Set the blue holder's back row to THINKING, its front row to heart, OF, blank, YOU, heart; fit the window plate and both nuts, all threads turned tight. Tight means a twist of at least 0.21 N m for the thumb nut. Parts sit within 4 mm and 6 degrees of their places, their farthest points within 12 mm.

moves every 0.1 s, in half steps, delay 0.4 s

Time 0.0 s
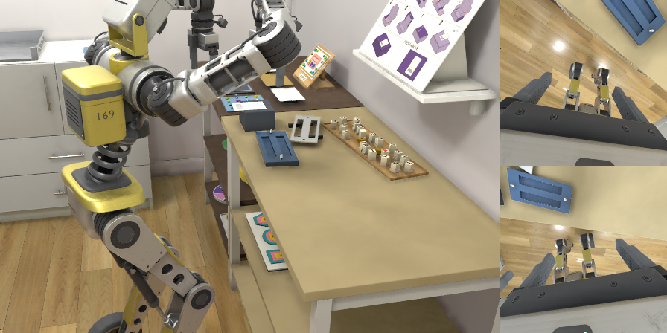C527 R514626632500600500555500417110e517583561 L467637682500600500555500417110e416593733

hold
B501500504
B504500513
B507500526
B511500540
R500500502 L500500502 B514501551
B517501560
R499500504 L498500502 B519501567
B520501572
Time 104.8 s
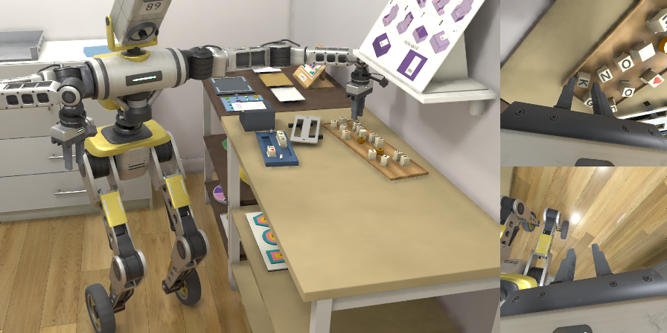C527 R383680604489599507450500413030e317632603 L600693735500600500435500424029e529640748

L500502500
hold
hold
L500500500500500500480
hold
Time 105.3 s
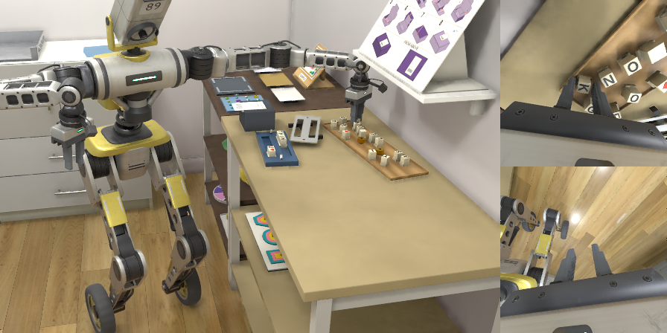C527 R383680604489599507450500413030e317632603 L599698735500600500435500424029e528641748

hold
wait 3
L500482500
L496464499500502500500
L479454492500508500500
L456454483500516500500
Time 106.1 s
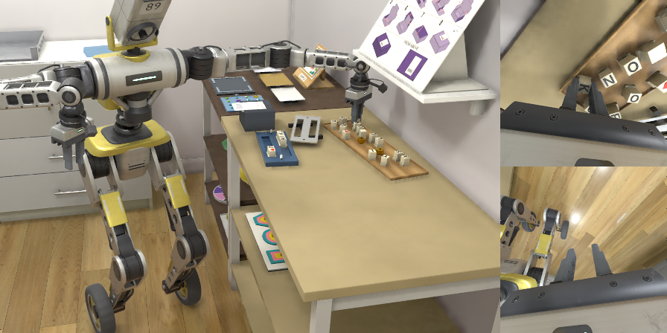C527 R383680604489599507450500413030e317632603 L599698735500600500435500424019e529641748

L433464470500524500500
L413478458498532500500e460490565
L406488449498536502500
L410490441500538502500
L415490436500538502500
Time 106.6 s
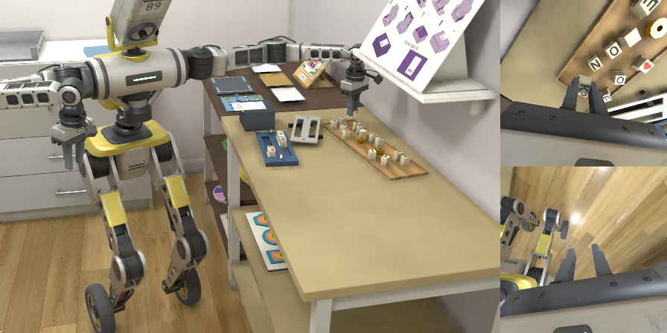C527 R383680604489599507450500413030e317632603 L591687731501600501427501432019e523638757

L418492432500538502500
L421494427500538502500
L423496425500536502500
L424498423500536502500
L426500424500538502500
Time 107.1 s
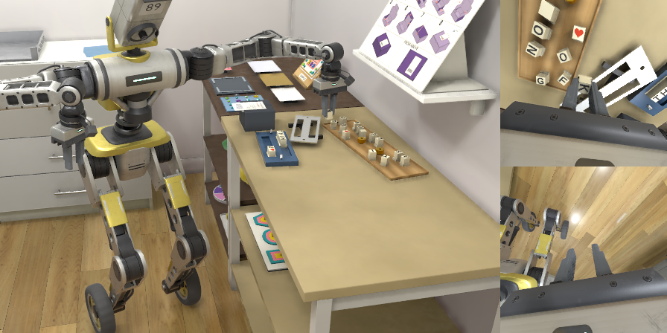C527 R383680604489599507450500413030e317632603 L569684717501600500409501457019e517636766

L426504424500538502500
L427506424500536502500
L434508434500532502500
L446510446498528500500
L459512461498530500500
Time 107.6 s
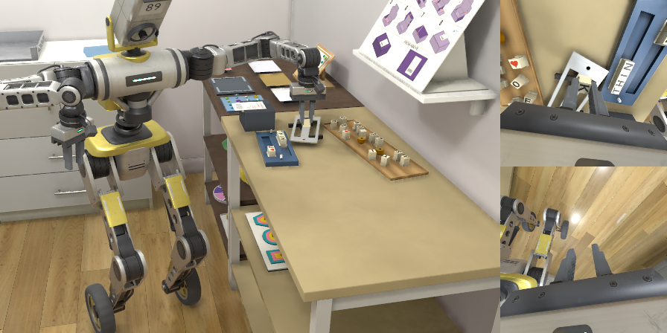C527 R383680604489599507450500413030e317632603 L548684696501600500400501492019e519636763

L471512474500534502500
L481512484500534502500
L489510492500536500500
L496506497500550500500
L500502500500566500500
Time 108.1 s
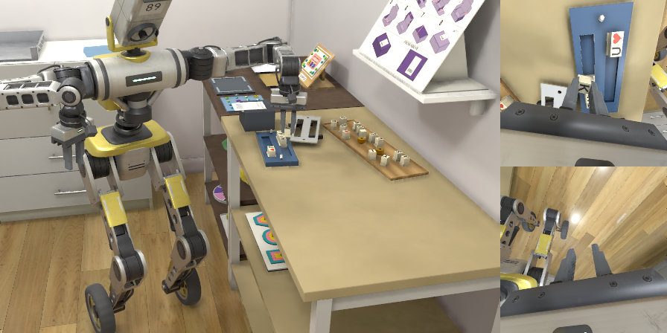C527 R383680604489599507450500413030e317632603 L533686681500600500402500522019e526639754

L500500500500584500500
L500498500500600500500
L500498500500608500500
L502500500500608500500
L500500500500608500500
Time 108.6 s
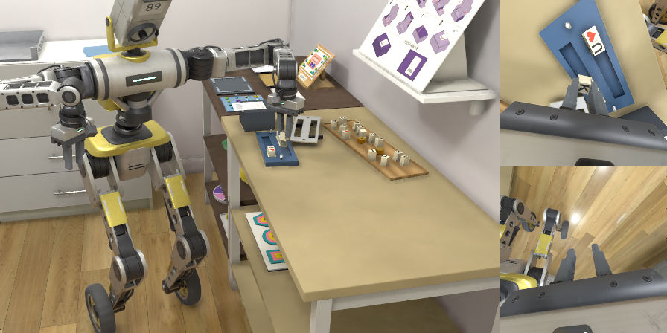C527 R383680604489599507450500413030e317632603 L531688680500600500425500566019e527639752

L500500500500610500500
L500500500500610500500
L500500500500610500500
L500500500500610500500
L500500500500606500500
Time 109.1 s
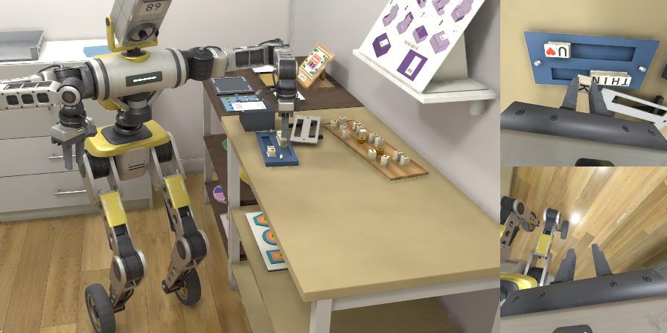C527 R383680604489599507450500413030e317632603 L531688680500600500515500599019e527640751

L500500500500588500500
L500500500500566500500
L500500500500544502500
L500500500500524502500
L500500500500510500500
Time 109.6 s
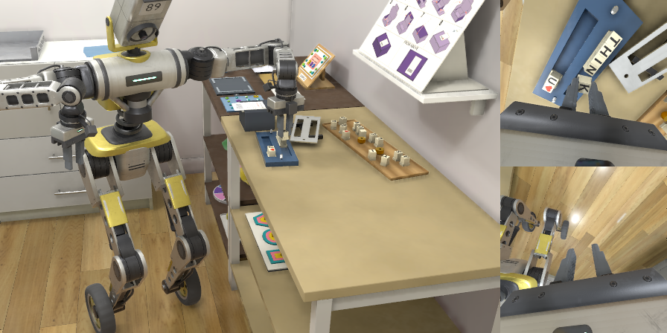C527 R383680604489599507450500413030e317632603 L531688680500600500592500540019e527640751

hold
hold
L502516500500500500500
L502530500500502500500
L502532502
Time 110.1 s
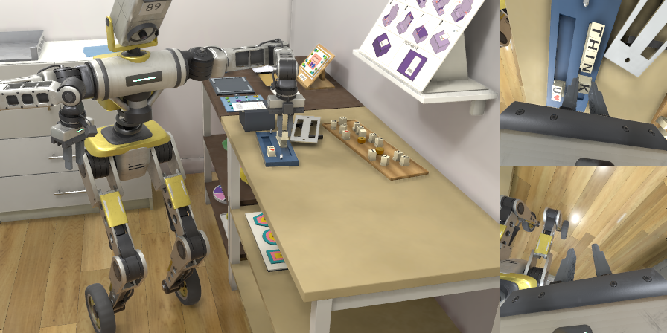C527 R383680604489599507450500413030e317632603 L531688680500600500599500512019e527640751

L500526502
L500522502
L500516502
L500512502
L500508502
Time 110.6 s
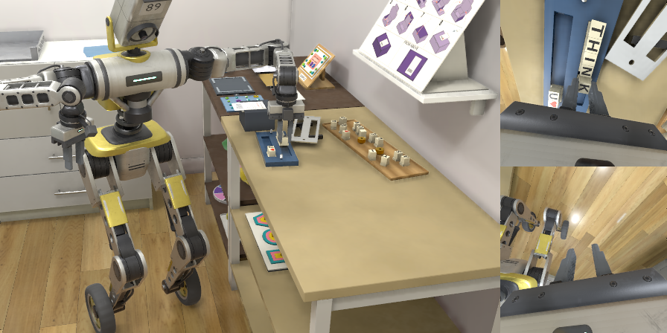C527 R383680604489599507450500413030e317632603 L531694680500600500599500511019e527640752

hold
hold
L500500500500500500511
hold
hold
